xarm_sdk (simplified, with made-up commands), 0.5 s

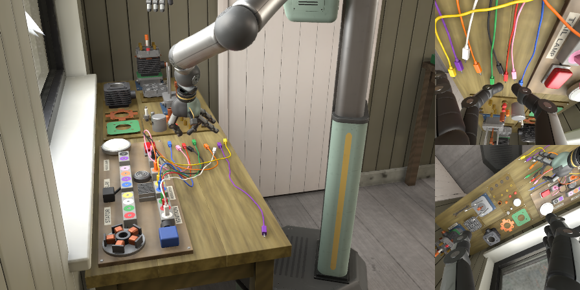R 547 39 454, 0 0 -100, 0 100 0, 126, tips 0 -75 145, 23 74 147, 0 74 147, -23 74 147. L 415 258 79, 17 -30 -94, 87 49 0, 14, tips 0 16 145, 23 -101 130, 0 -15 147, -23 -102 129. Base. Camera -32 1587 686, 22 -88 -43, -97 -24 -1
right.set_servo_cartesian([546.6, 39.2, 454.2, -179.9, -0.1, 180.0])
right.set_gripper_position(850)
right.move_thumb(0.0, -75.3, 145.1)
right.move_index(23.0, 73.6, 146.7)
right.move_middle(0.0, 73.6, 146.7)
right.move_ring(-23.0, 73.6, 146.7)
left.set_servo_cartesian([414.6, 257.8, 79.0, -180.0, 20.2, 119.1])
left.set_gripper_position(92)
left.move_thumb(0.0, 16.3, 145.1)
left.move_index(23.0, -101.3, 130.4)
left.move_middle(0.0, -15.1, 146.5)
left.move_ring(-23.0, -102.4, 129.1)
base.move(0.0, 0.0, 0.0)

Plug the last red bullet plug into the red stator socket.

right.set_servo_cartesian([546.4, 39.4, 454.2, -179.9, -0.1, 180.0])
left.set_servo_cartesian([423.7, 229.3, 70.6, -180.0, 20.3, 119.1])
left.set_gripper_position(90)
left.move_thumb(0.0, 16.7, 145.2)
left.move_index(23.0, -102.9, 128.9)
left.move_middle(0.0, -14.8, 146.4)
left.move_ring(-23.0, -102.5, 129.0)
